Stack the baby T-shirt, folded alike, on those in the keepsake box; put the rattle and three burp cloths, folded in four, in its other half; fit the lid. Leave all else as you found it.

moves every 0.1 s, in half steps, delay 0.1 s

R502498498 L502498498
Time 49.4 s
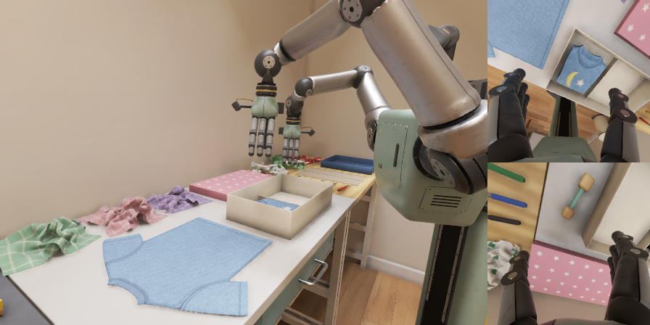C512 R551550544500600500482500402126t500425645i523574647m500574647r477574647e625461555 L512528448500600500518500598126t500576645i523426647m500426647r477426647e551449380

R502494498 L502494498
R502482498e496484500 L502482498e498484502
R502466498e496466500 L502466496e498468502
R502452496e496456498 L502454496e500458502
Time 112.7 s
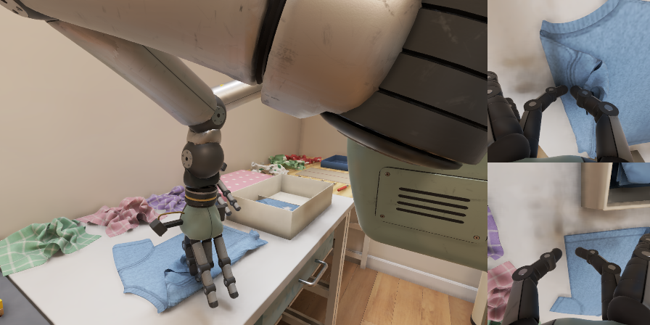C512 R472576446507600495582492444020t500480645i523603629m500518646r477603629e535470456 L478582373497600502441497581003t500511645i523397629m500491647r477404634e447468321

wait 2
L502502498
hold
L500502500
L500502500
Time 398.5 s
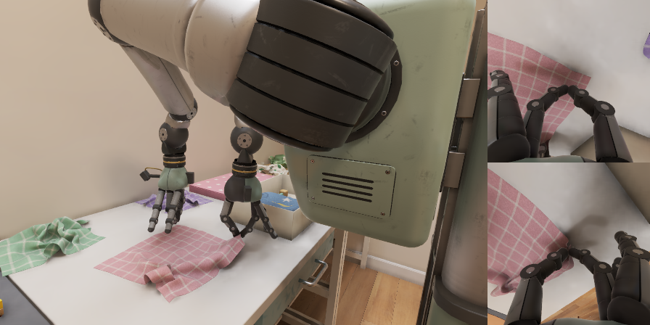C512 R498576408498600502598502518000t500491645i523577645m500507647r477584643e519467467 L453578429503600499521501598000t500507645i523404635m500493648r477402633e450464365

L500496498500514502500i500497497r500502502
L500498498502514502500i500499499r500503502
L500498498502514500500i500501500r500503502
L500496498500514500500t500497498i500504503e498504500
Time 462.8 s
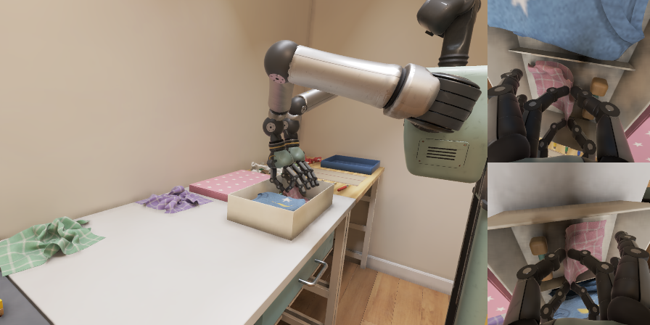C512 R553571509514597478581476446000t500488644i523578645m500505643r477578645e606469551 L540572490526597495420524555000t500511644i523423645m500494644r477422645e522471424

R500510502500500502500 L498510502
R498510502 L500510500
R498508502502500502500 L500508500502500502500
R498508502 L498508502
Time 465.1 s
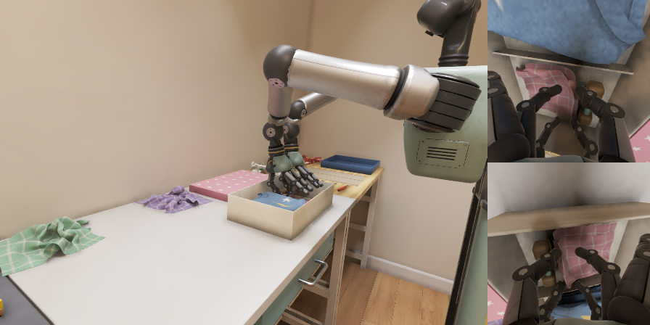C512 R551576510511597480582479447020t500480645i523602630m500518647r477603629e606471551 L538576491523597497420520556021t500520645i523399630m500482646r477401633e522473425

R502484498 L502484498r500496496
R504474498 L502474498
R504466496 L504466496
R506460497502502500500 L507458495r500496496e506472497
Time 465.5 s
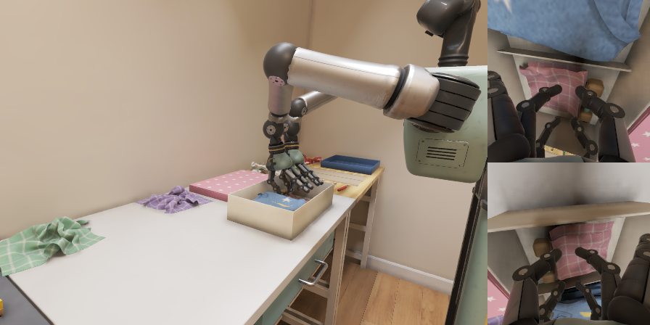C512 R552572510511597480582480447020t500480645i523602630m500518647r477603629e607468552 L538572491523597498419520556021t500520645i523399630m500482646r477402633e522470424

R508454497 L507454495
R510452497 L507452495500500502500
R510454497502500502500 L507452493502500502500r500496496
R510458497 L507456491502500502500
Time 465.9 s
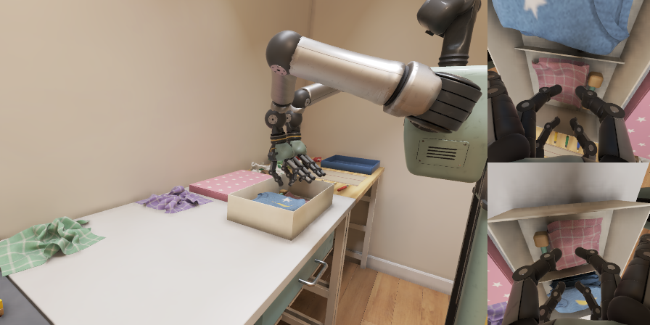C512 R553563510511597480582480446020t500480645i523602630m500518647r477603629e609464552 L539564490522598498419520556021t500520645i523399630m500482646r477402633e523465422

R510464497502500502500 L507464491
R508474497 L507474493500500502500
R506482499 L503482494r500496496
R504490498 L502492496
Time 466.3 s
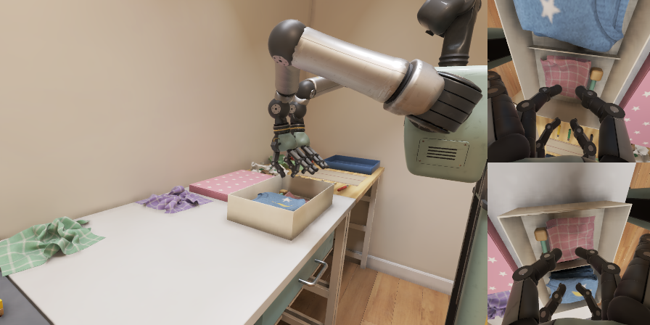C512 R555555509509598482582482445020t500480645i523602630m500518647r477603629e613459553 L540556489520598499419518556021t500520645i523399630m500482646r477402633e523461418

hold
hold
Lr500496496 B500501500
B502506500
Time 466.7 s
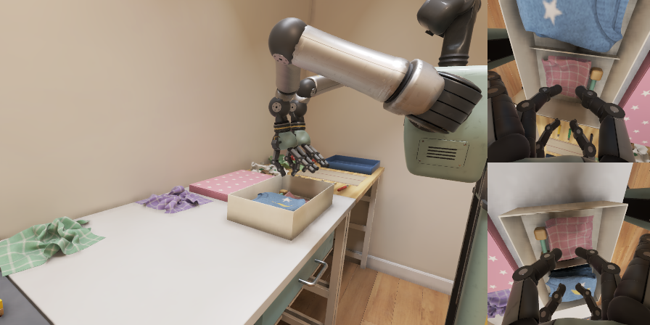C512 R555554509509598481582482445020t500480645i523602630m500518647r477603629e613459553 L540555488520598498419518556021t500520645i523399630m500482646r477402634e524460418

B505515500
B509525500
R495500493502500500500 B513536500
Lr500496496 B515544501
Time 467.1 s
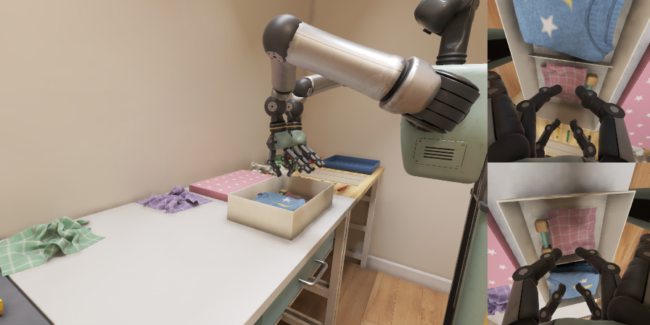C512 R549554505509598481582482446020t500480645i523602630m500518647r477603629e608459549 L534555484520598498419518556021t500520645i523399630m500482646r477403634e518460414

B517551501
B519556501
B521560500
Lr500496497 B522562500
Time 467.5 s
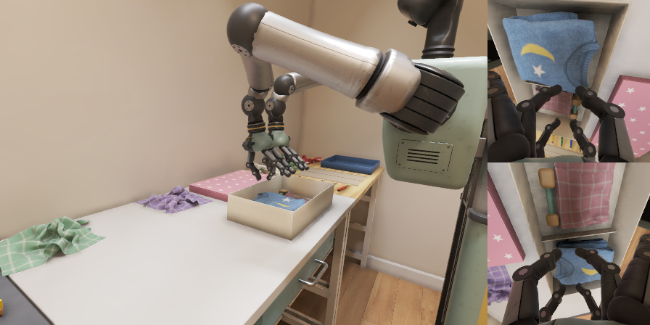C512 R525554487508598482582483446020t500480645i523602630m500518647r477603629e583459531 L511555466520598498419518556021t500520645i523399630m500482646r477403634e494460396

B521561500
B520559501
Lr500496496 B519555501
B517549501
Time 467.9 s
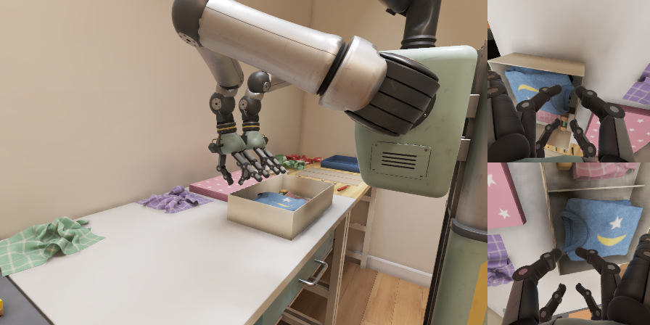C512 R505554471509598482582483446020t500480645i523602630m500518647r477603629e566459518 L491555450521598499419518556021t500520645i523399630m500482646r477401632e477460383

Lr500496497 B515542500
Lr500498498 B512533500
R506498505 Lr500497497 B508523500
B504512500
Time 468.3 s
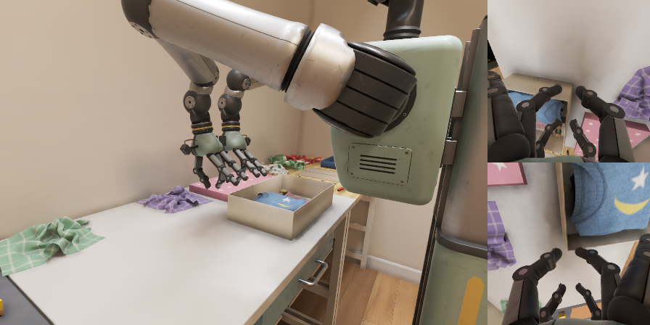C512 R490554460509598482582483446020t500480645i523602630m500518647r477603629e550459505 L476555439521598499419518556021t500520645i523399630m500482646r477399631e461460370

hold
hold
hold
hold
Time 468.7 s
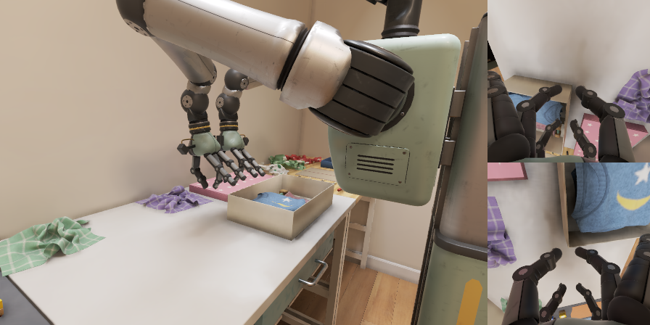C512 R490554460508598482582483446020t500480645i523602630m500518647r477603629e548459504 L476555439520598498419518556021t500520645i523399630m500482646r477397629e459460368

hold
hold
hold
hold
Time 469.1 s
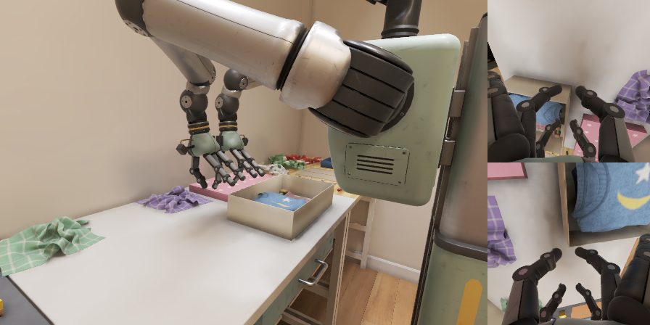C512 R489554459509598482582483446020t500480645i523602630m500518647r477603629e548459503 L475555438520598498419518555021t500520645i523399630m500482646r477397629e459460368

R499498508m500501500 L496498504500500502500t500502500m500499500
R494500518502500502500t500496500m500505500 L485500509t500505500m500495500
R487502527506502503500t500493500m500508500 L474502516502500504500t500507500m500493500
R482504536508502503500 L468502523501500508500
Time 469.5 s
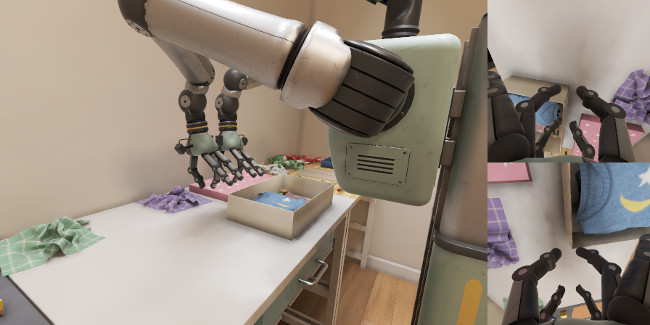C512 R488555462508598483582484445024t500478645i523602630m500520647r477603629e548459504 L473555440519598498419517555026t500522645i523399630m500479646r477397629e459460369

R478506544508502505500 L461504528501500510500
R475508550507502507500 L455508532503500510500
R473510552510502505500 L455512532503500510500
R471514547510502505500 L455512530503500512500
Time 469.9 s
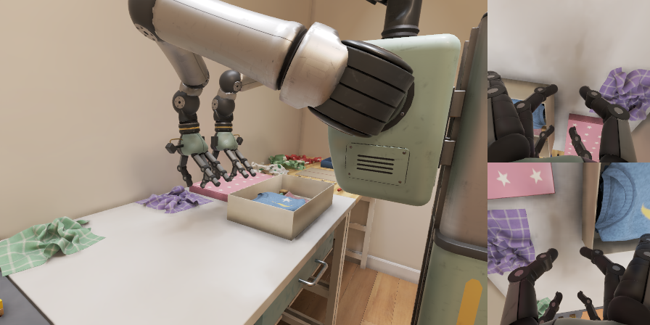C512 R483557473504599489582490443035t500473645i523602630m500526647r477603629e547459503 L463557447512599500418511556035t500527645i523399630m500475647r477397629e461461375

R470514545510504505500 L455512530503500512500
R470516543510504505500 L459514532501500510500
R468518543508502505500 L459516532501500508500
R470522541506502503500 L461520530499500506500
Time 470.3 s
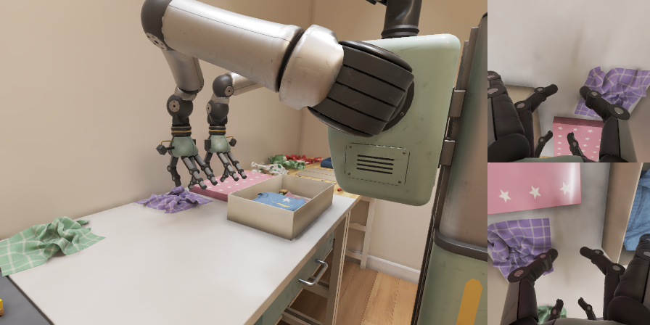C512 R476561483501600495581496441035t500473645i523602630m500526647r477603629e544461502 L453560454505600501417504556035t500527645i523399630m500474647r477397629e463463383

R468526537504502500500 L461524530500500504500
R466528537504502500500 L463526531500500504500
R469526531504502502500 L467524527500500504500
R473522526504502502500 L474522524502500504500
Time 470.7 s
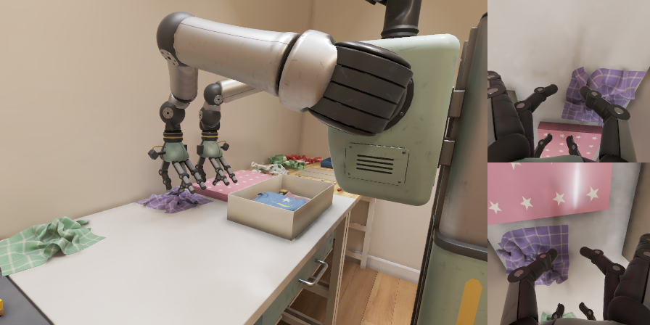C512 R468567492501600498580498440035t500473645i523602630m500526647r477603629e539466498 L444566461502600500417502556035t500527645i523399630m500474647r477397629e467468392

R480518516 L482516516
R487512511502502500500 L489510509500500502500
L496504504500500502500
R500500500 L502500500
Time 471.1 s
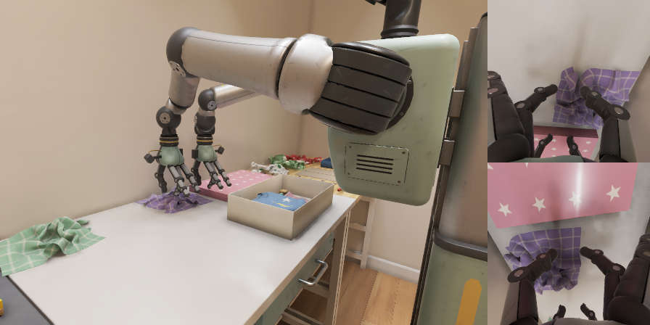C512 R464571496501600499579499438035t500473645i523602630m500526647r477603629e535470495 L440570465501600499417501556035t500527645i523399630m500474647r477397629e470473399

R502498498
hold
Lt500498500m500502500
R500500500 L500502498500498500500t500499500m500501500
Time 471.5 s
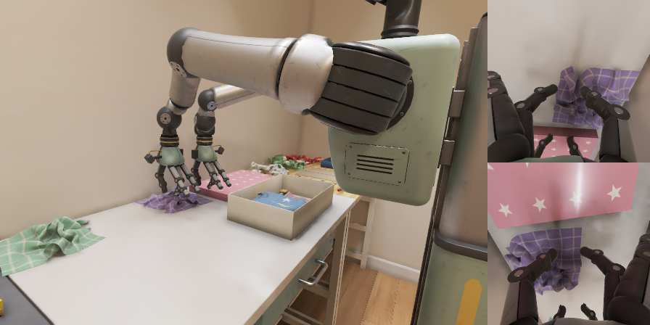C512 R464571496501600499579499438035t500473645i523602630m500526647r477603629e535471495 L440570465500600500417500556035t500527645i523399630m500475647r477397629e470473399

R500504500 L500508500500496500500t500495499i500500499m500507499r500502501
R500510500 L502514502500492500500t500498500i500499499m500501500r500500501
R498514502 L502518502500490500500t500497499m500503499
R498518502 L502522502500488500500t500492498i500499499m500510497r500502502
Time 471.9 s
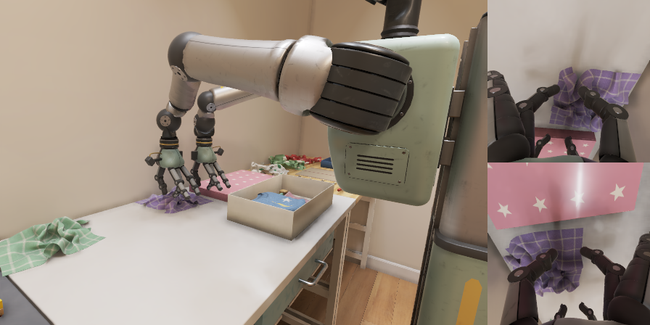C512 R464573497501600499579499438035t500473645i523602630m500526647r477603629e534472495 L440572465501600500415501552028t500524645i523401632m500478646r477398630e470475400

R498522502502500500500 L500524502500488502500t500498500i500497497m500503500r500499500
R498524502e490532497 L502528502500490500500t500501501i500496496m500498502
R498524500e492536499 L500528500500494500500i500496496m500495502
R500524500 L500526498500496500500i500497498
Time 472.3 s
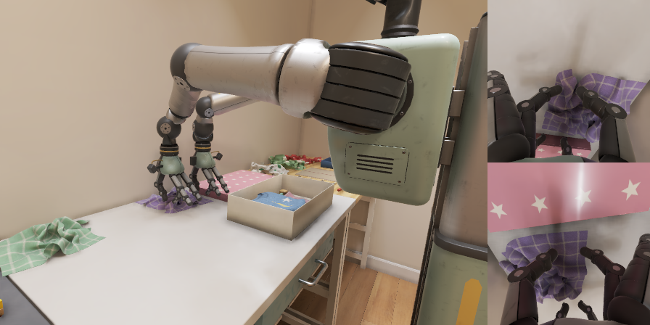C512 R463578497501600500579499438035t500473645i523602630m500526647r477603629e533476494 L439578466501600499411501545023t500521645i523401632m500481646r477397629e471480402

R500520498 L502520498
R502514498 L502514498i500497497
R502510498 L502510496
R502504500500500502500 L502504496
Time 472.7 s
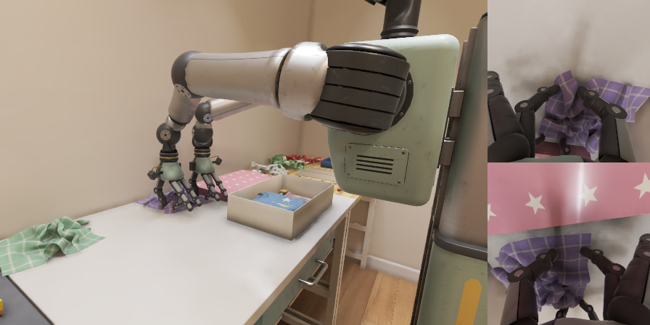C512 R462582497501600500579499438035t500473645i523602630m500526647r477603629e532480494 L439583466501600499410501544026t500522645i523398630m500479647r477397629e471483403

R502500498
L502498498
hold
hold
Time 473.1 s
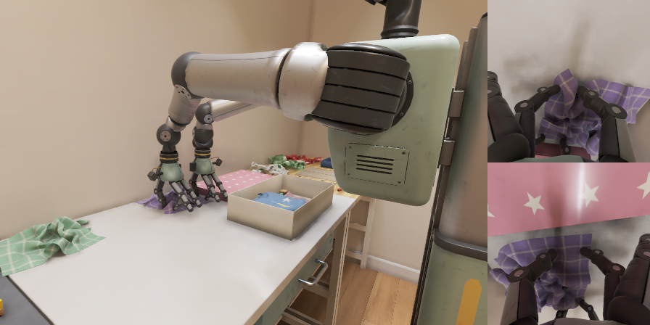C512 R462583498500600500579500438035t500473645i523602630m500526647r477603629e532480495 L439583466501600499410501544026t500523645i523397629m500479647r477397629e471484403

R502500498 L502502496
R502504498 L502504496
R502506498 L502504498
R502504498 L502504498
R502504498 L502506496
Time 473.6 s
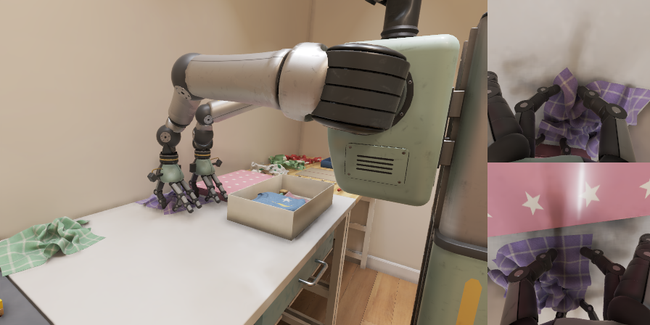C512 R462584497500600500579500438035t500473645i523602630m500526647r477603629e532481495 L439584466501600499410501544026t500523645i523397629m500479647r477397629e471485403

R502506498 L502506496
L502508496500498500500t500501500
hold
hold
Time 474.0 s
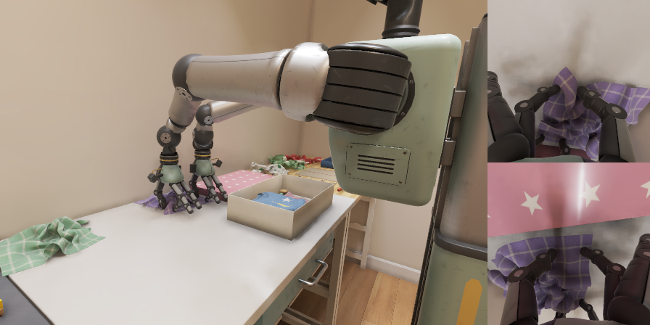C512 R462584497500600500579500438035t500473645i523602630m500526646r477603629e532481494 L439585466500600500410500544026t500522645i523397629m500479647r477397629e471485403

Lt500502500m500499500
hold
Lt500502501
Rm500500501
Lm500499501
Rt500502500m500499501 Lt500501501m500500501
Rt500505500m500495500 L502506496t500497501m500504501
L500506498t500496500
Rt500505500m500495500 L498506498t500496500m500505500
Rt500505500m500496500 L500508498t500495500m500505500
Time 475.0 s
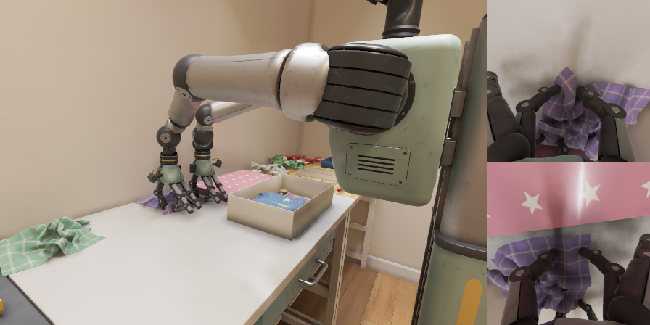C512 R462584497500600500579500438029t500476645i523602630m500522646r477603629e531482494 L438585467500600500410500543022t500520645i523397629m500481647r477397629e472485403

Rt500505500m500496500 L500506498m500505500
Rt500505500m500496500 L500506498t500496500m500505500
Rt500505500m500496501 L500506498t500496500m500505500
Rt500504500 L500506496m500504500
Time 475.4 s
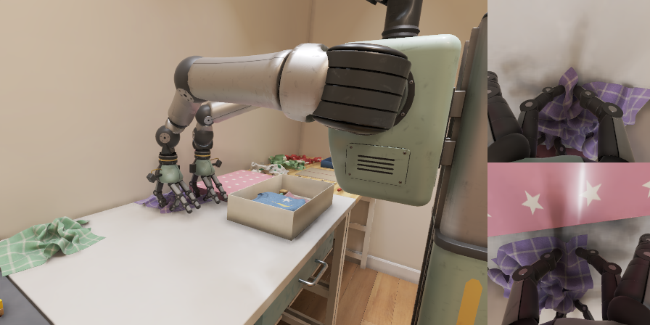C512 R462584497500600500579500438019t500481645i523602630m500518646r477603629e532481494 L438585467500600500410500543011t500516644i523397629m500487646r477397629e472486404

Rt500504500m500496500 L500506496t500497501m500504501
Rt500504500m500496500 L500506498t500497501m500504501
Rt500504500m500496500 L500506498t500497501m500504501
Rt500504501m500496501 L500508498t500496500m500505500
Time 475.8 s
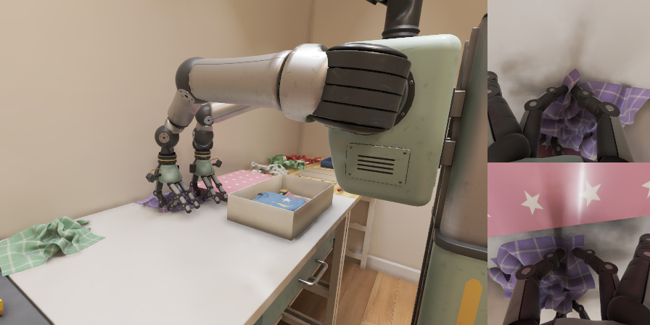C512 R462584497500600500579500438009t500486644i523602630m500513646r477603629e532482494 L437585467500600500410500543001t500511644i523397629m500493647r477397629e473486405

Rt500504501m500497501 Lt500495500m500501500
R504506500t500504500m500496500 L502508496t500499500m500502499
Rt500505500m500495500 L502506496t500494497i500502502m500511495r500502502
Rt500505500 Lt500489495i500506505m500519491r500506505
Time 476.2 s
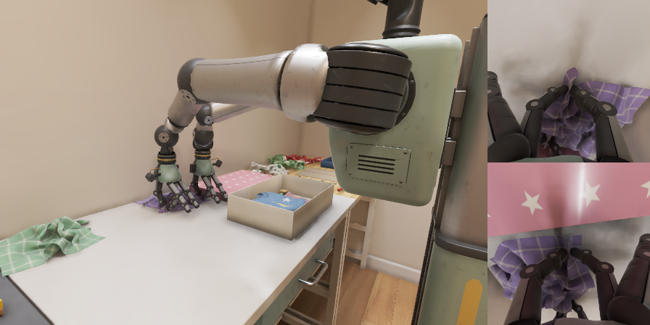C512 R462584497500600500579500438001t500490645i523602630m500509647r477603629e532481494 L437585467500600500410500543000t500510645i523397629m500493647r477397629e473487406

Rt500503499m500495498 Lt500485493i500506505m500525487r500506505
R502506498t500510495i500497503m500485493r500497503 L502506496i500506505r500506505
Rt500515492i500494505m500477488r500494505 Li500506505r500506505
Rt500516492i500494505m500476487r500492506 Li500507505r500506505
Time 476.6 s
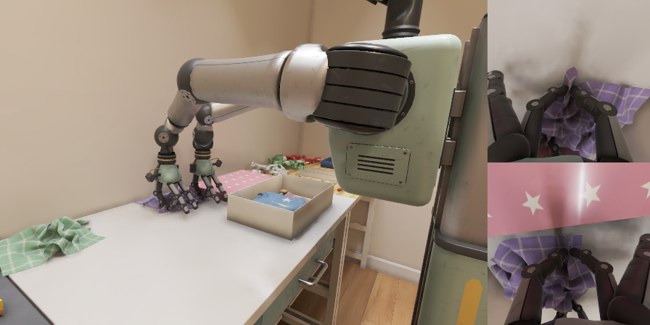C512 R462584497500600500579500438000t500491645i523602630m500509647r477602629e532481494 L437585467500600500410500544000t500510645i523403634m500494647r477403634e473487405

Ri500494505m500476488r500494505 Li500507505r500507505
Ri500494505r500494505 Li500507504
Ri500493505r500493505 Li500506504
Li500505503r500502501
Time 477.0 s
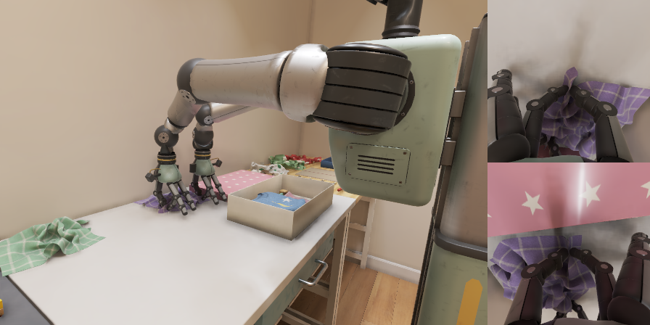C512 R462584497500600500579500438000t500491645i523595636m500508647r477595636e532481494 L437585467500600500410500544000t500510645i523411640m500494647r477410640e473487405

Li500505503r500502501
Ri500496502r500496502 Li500502501r500503501
Ri500496502r500496503 Li500502501r500503502
Ri500496502r500495503 Lr500504502
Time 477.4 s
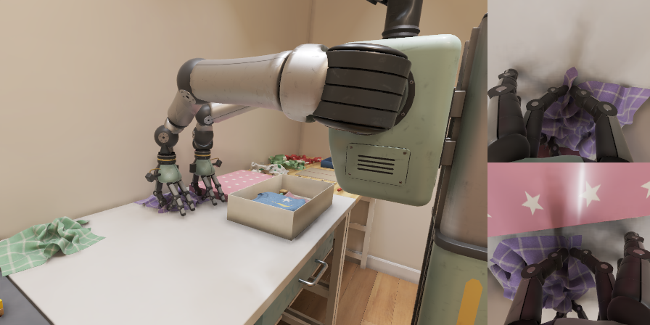C512 R462584497500600500579500438000t500491645i523587641m500508647r477587641e532481494 L437585467500600500410500544000t500510645i523417643m500494647r477414641e473487405

Ri500495503r500497501 Lr500504502
Ri500495503r500501499 Li500501500r500502501
Ri500496502r500499500 Lr500503501
Rr500497501 Li500502501
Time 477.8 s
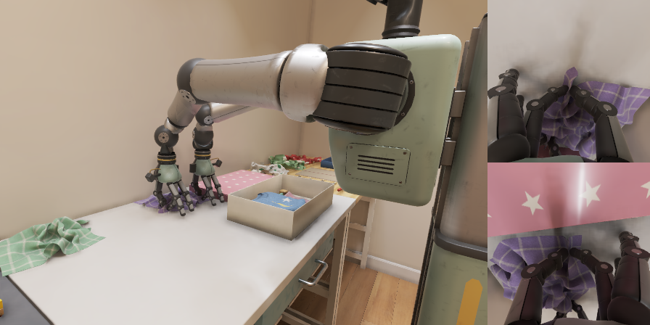C512 R462584497500600500579500438000t500491645i523582644m500508647r477584642e532481494 L437585467500600500410500544000t500510645i523418644m500494647r477418643e473487405

Li500503501
Ri500499500r500496502 Lr500503501
Ri500498500r500497501
Ri500498501r500497501 Li500501500
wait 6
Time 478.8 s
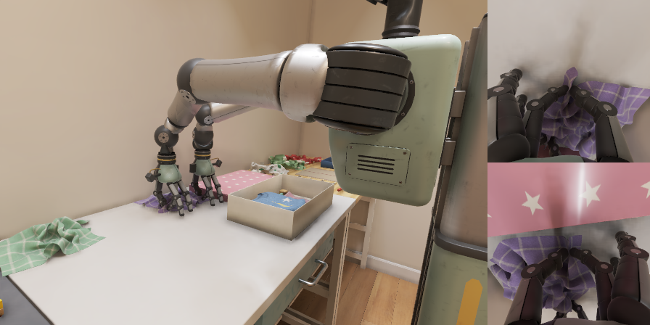C512 R462584497500600500579500438000t500491645i523578645m500508647r477577645e532481494 L437585467500600500410500544000t500510645i523422645m500494647r477422645e473487405

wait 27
R504498498 L502498496
R504490498 L503488494
R502476498500498500500 L503474490
R504462496 L505462486502498500500
R507454495500498500500 L504452484502496500500
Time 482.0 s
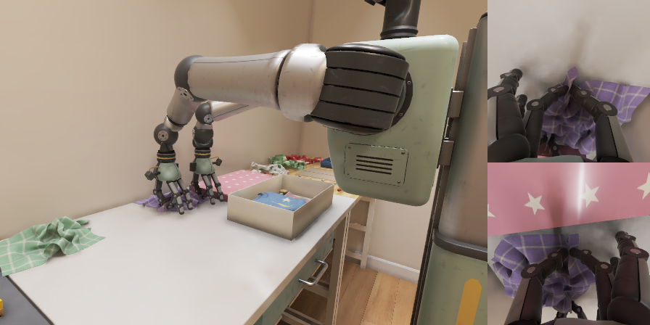C512 R462582498500600500579500439000t500491645i523578645m500508647r477577645e532480495 L437582467500600499410501544000t500510645i523422645m500494647r477422645e472484404

R505450494500496500500 L504446482500496500500
R505450494 L504446480500496500500
R506450497500496500500 L502448478500494500500
R508450497 L500448474498494500500
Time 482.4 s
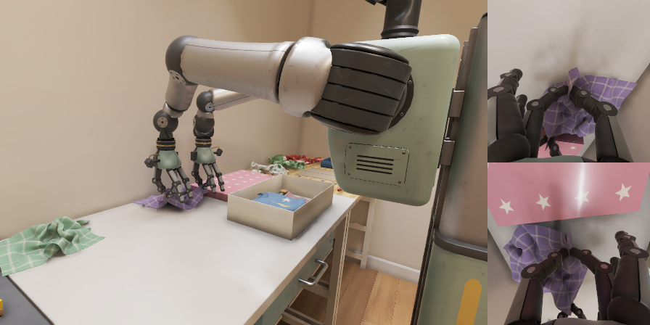C512 R463571497500600500580500441000t500491645i523578645m500508647r477577645e534473496 L437571464500600501409500541000t500510645i523422645m500494647r477422645e469476398

R508450497500498498500 L502448474498494500500
R508450497500496498500 L504448474500494500500
R509450495 L502446474500496498500
R511450495500498500500 L502448474500496498500
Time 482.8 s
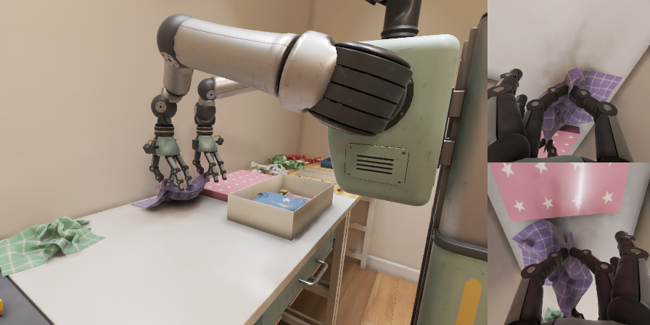C512 R464561496501600500582499443000t500491645i523578645m500508647r477577645e536466495 L437560459499600500407499537000t500510645i523422645m500494647r477422645e467468392

R511450495 L506448480500496500500
R513450495 L508448481500496500500e508462485
R513448493 L510448479500496498500e510456483
R515448491498500502500 L510446477500496498500e508462481
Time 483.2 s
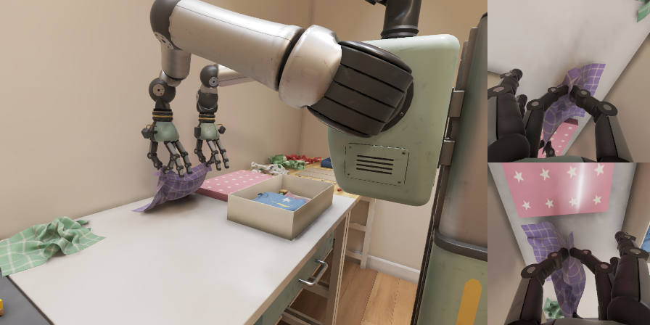C512 R466550495500600500583499444000t500491645i523578645m500508647r477577645e539460495 L437548454500600501406500534000t500510645i523422645m500494647r477422645e466460386

R517448490e517464494 L512448479500496498500e506470480
R517450490e515458485 L514448481502496498500e510468483
R517450488e515464487 L514448481e514462481
R519448488498500500500e517470494 L514446479500498500500e516466483
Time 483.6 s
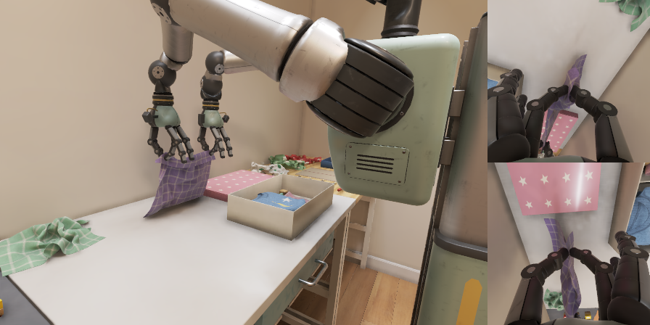C512 R469538494499600499583500444000t500491645i523578645m500508647r477577645e544451495 L440537450501600502405501531000t500510645i523422645m500494647r477422645e468451380

R519446488e519468492 L518448482500496500500e513472485
R519454488498500500500e517466488 L518454484500496498500e515472485
R517460490e515472489 L515460485e519472490
R513472491 L511472489500498500500e515480495
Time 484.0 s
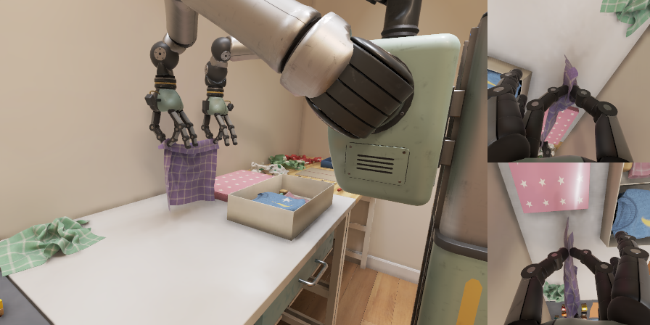C512 R472527491499600497583500444000t500491645i523578645m500508647r477577645e549443493 L443526446502600502404501529000t500510645i523422645m500494647r477422645e471443375

R509480495 L509482493500498500500
L504490498
R502496498
L502498498
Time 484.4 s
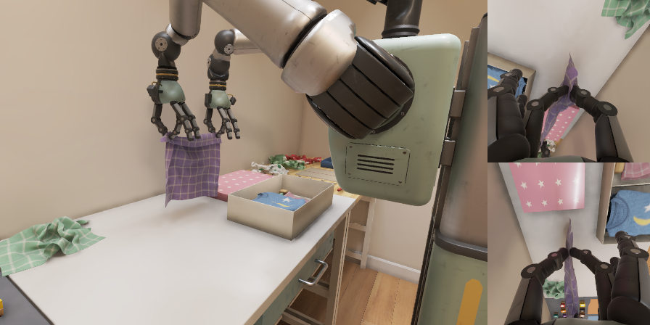C512 R474523490499600497583499444000t500491645i523578645m500508647r477577645e551440492 L444521445502600503404501528000t500510645i523422645m500494647r477422645e473439373

hold
hold
R504498498500500502500
hold
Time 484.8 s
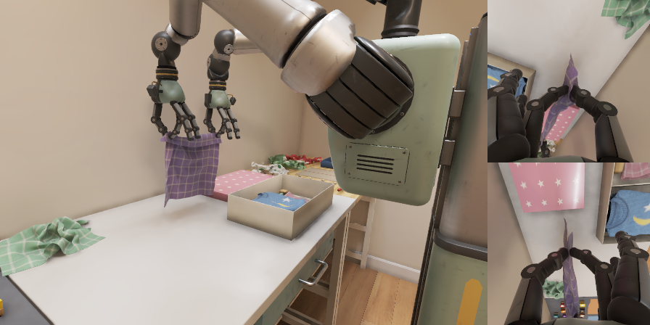C512 R474523490499600497583499444000t500491645i523578645m500508647r477577645e551440492 L444521445502600503404501528000t500510645i523422645m500494647r477422645e473439373

hold
hold
R502500498
hold
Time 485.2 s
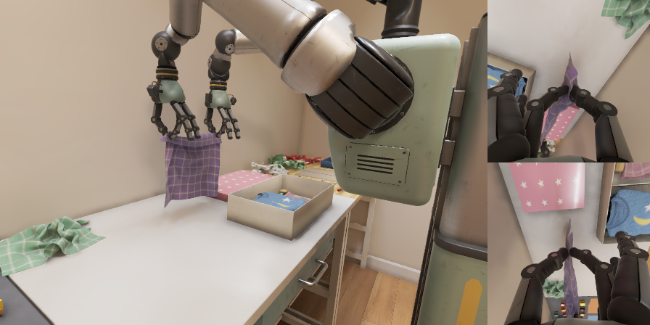C512 R474523490498600497583500444000t500491645i523578645m500508647r477577645e551440493 L444521445502600503404501528000t500510645i523422645m500494647r477422645e473439373

hold
B500503500
B500512500
B500526499
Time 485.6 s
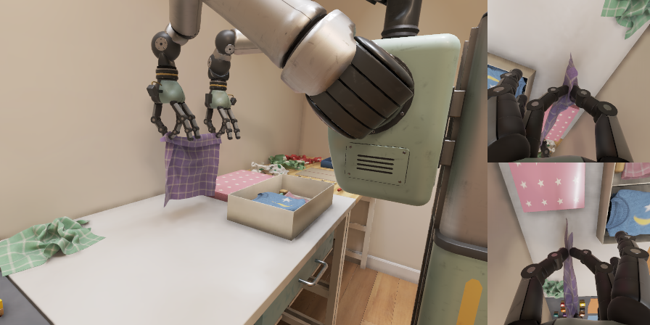C512 R474523490498600497583500444000t500491645i523578645m500508647r477577645e551440493 L444521445502600502404501528000t500510645i523422645m500494647r477422645e472439373

B501540499
B501551500
R495498489 B501557500
B501559499
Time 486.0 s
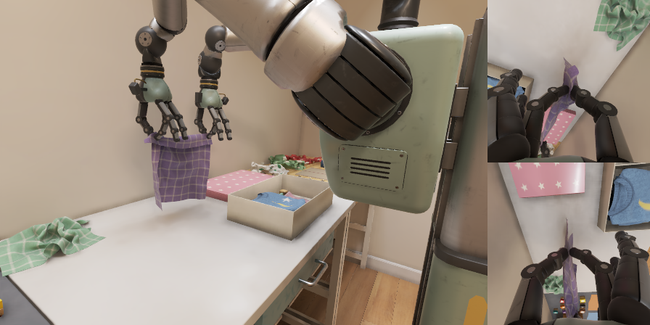C512 R463523473498600497583500444000t500491645i523578645m500508647r477577645e538440474 L433521429502600502404501528000t500510645i523422645m500494647r477422645e459439354

B501556498
B501549499
B501539499
B501526500
